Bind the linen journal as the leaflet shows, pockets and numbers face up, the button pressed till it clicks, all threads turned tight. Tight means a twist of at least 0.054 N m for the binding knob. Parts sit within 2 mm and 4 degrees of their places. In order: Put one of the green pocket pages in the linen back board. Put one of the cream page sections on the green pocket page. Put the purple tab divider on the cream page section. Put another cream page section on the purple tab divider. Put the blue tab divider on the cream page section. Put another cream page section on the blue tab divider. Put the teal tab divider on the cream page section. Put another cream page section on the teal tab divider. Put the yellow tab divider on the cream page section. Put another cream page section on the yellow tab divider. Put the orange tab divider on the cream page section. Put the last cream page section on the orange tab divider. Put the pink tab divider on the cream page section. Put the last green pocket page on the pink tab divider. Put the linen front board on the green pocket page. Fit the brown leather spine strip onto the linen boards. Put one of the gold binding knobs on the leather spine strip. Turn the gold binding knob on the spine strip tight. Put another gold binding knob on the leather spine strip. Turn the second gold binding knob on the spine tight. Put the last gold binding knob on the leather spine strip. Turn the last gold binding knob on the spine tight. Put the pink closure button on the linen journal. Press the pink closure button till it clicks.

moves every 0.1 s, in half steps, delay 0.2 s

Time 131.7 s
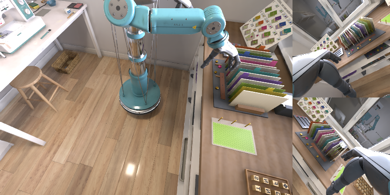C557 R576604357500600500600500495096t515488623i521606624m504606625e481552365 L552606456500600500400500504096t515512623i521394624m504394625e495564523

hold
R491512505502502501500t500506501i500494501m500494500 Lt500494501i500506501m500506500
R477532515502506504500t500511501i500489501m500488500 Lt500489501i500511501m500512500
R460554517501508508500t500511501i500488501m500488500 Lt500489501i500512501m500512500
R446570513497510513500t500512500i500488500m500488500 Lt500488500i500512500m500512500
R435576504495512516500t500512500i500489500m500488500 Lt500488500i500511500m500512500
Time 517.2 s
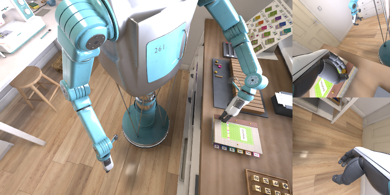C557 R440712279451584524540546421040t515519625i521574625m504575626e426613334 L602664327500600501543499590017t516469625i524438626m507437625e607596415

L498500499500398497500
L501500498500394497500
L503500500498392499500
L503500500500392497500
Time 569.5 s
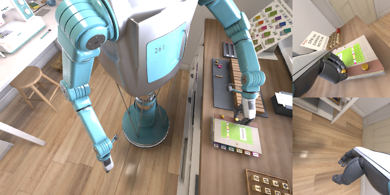C557 R440712279451584524540546421040t515519625i521574625m504575626e426613334 L619664323500600501490500599011t515465624i524440625m507440625e611592414

L501500498502566501500
L501500498502568501500
L500500500500578500500
L500500500500592500500
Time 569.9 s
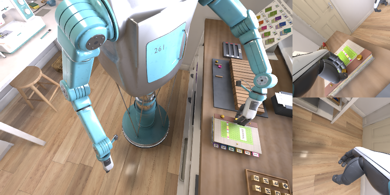C557 R440712279451584524540546421040t515519625i521574625m504575626e426613335 L619664323500600501538499593011t516465624i524439625m507440625e614587408

L500498500499580502500t500496499i499502499m500503499
L498498499500546500500t500501500i500501500m500501500
L500500500501494498500t500501500i500499500m500499500
L502500501501438498500t500501500i500498500m500498500e520502573
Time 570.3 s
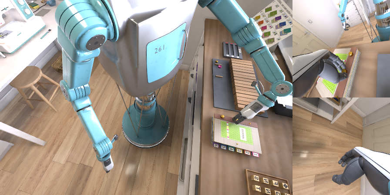C557 R440712279451584524540546421040t515519625i521574625m504575626e426613335 L619664322500600500583500556012t516466624i524439625m507440625e610587389

L500500503500414500500t500501500m500498500
L499500502499418502500i500499500
L499500502500424500500
L497500500500430500500
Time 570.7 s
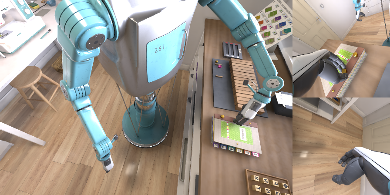C557 R440712280451584524540546421040t515519625i521574625m504575626e426613334 L619664323500600501545499589016t516468624i524437625m507437626e613587405

L497500500497434500500
L496500499497436500500
L496500499499432502500i500501500m500499500
L498500499500422500500
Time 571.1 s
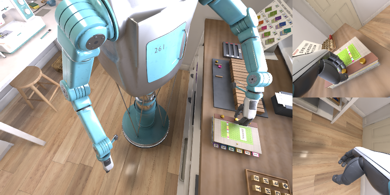C557 R440712279451584524540546421040t515519625i521574625m504575626e426613334 L619664323500600501502499600016t516468624i524436625m507437626e615586411

L501500498498412499500m500499499
L501498498498402499500
L501498498501396498500t500501500
L501500498501392498500
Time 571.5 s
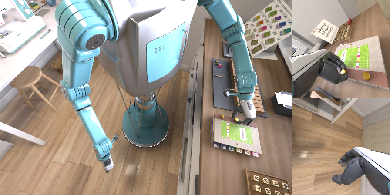C557 R440712279451584524540546421040t515519625i521574625m504575626e426613334 L618664322499600500438500578016t516468624i524437625m507436625e605599413

L501502498501392498500
L500502500501394498500
L499502502503394500500e445514403
L500502500503392500500
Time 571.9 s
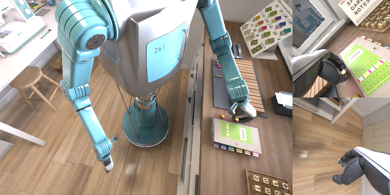C557 R440712279451584524540546421040t515519625i521574625m504575626e426613334 L619664322499600499401500510018t515470624i524437625m507436625e591609399

L498500499503398500500t500498500i500502500m500501500
L496500499503430500500t500499500i500505500m500504500
L496500499503468500500
L499500502i500505500m500504500
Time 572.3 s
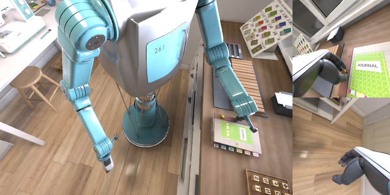C557 R440712279451584524540546421040t515519625i521574625m504575626e426613335 L619664322500600499415499448017t515469624i524438625m507437625e583608382

L499500502500504500500i500505500m500499500
L499502502500540500500t500497499i499501499m499501499
L497500500500582500500t500492498i499502499m499502499e537518582
L499500502502602501500t500493498
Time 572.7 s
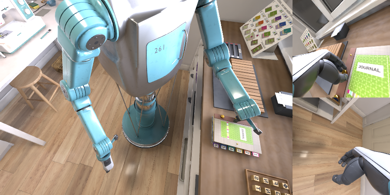C557 R440712279451584524540546421040t515519625i521574625m504575626e426613335 L619664322500600500416500446014t515469624i525443626m507439625e581606378

L499502502502606501500i499504498m500503499
L500500503500606500500t500494498i499505498
L500500503499606502500t500493498m500503499e563470587
L500500503500606503500t500492498m500504499
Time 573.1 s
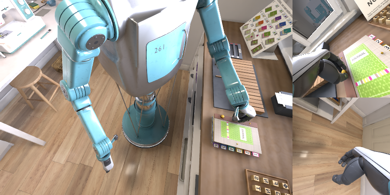C557 R440712279451584524540546421040t515519625i521574625m504575626e426613334 L618664322500600500401500517011t516467624i524442625m506440625e590609397

L502500504500604503500t499492498
L502500504499602502500i499505498
L502500504499598502500m500504498e560432515
L503500503499586502500
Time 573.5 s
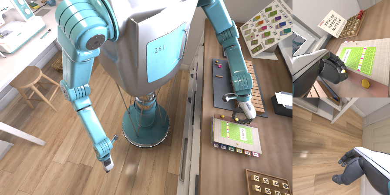C557 R440712279451584524540546421040t515519625i521574625m504575626e426613334 L618664322500600501450499587010t516466624i524442625m506440625e606598414

L504500501499572502500
L506500502500564500500
L506500502500564500500
L507500501502564501500
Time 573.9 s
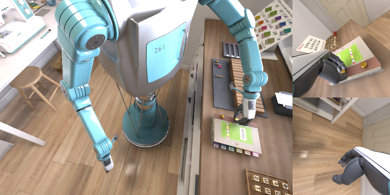C557 R440712279451584524540546421040t515519625i521574625m504575626e426613334 L618664323500600500500500600010t515466624i524443625m506440625e613588413

L506500499502566501500
L506500499500570500500
L506500499500586500500
L504498498500588500500t500496499i499503499m500503499
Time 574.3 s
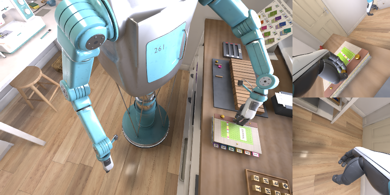C557 R440712279451584524540546421040t515519625i521574625m504575626e426613334 L618664323500600501547499588010t516466624i524443625m506439625e614586405

L504498498499556502500t500499500i500501500m500501500
L503498497500510500500t500501500i500499500m500499500
L504500498501454498500t499501500i500499500m500498500
L503500500500418500500t499501500i500499500
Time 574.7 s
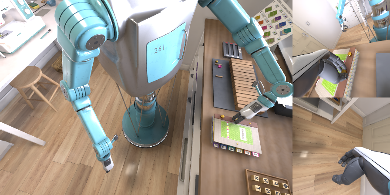C557 R440712279451584524540546421040t515519625i521574625m504575626e426613334 L619664323500600500582500557011t516467624i524442625m506439625e610586390

L502498501499416502500e523492583
L500498500500424500500
L501500498500430500500i499501499
L500500500497436500500i499501499e504498537
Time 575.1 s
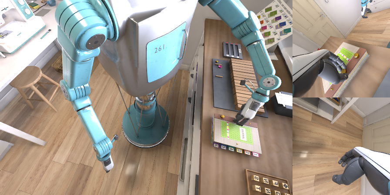C557 R440712280451584524540546421040t515519625i521574625m504575626e426613335 L619664323500600501543499590014t515468624i525440625m506437625e614586404

L497500500497438500500m500501500
L498498499499440502500
L500500497500432500500
L500502500500418500500
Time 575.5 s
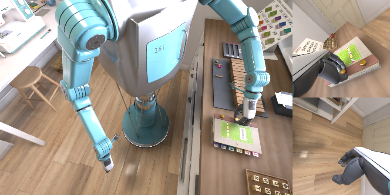C557 R440712279451584524540546421040t515519625i521574625m504575626e426613335 L618664323500600501491499600014t515468624i524440625m506437625e614587412

L501500498498406499500
L503500500500400497500
L501500498501396498500
L500500500501394498500e442548435
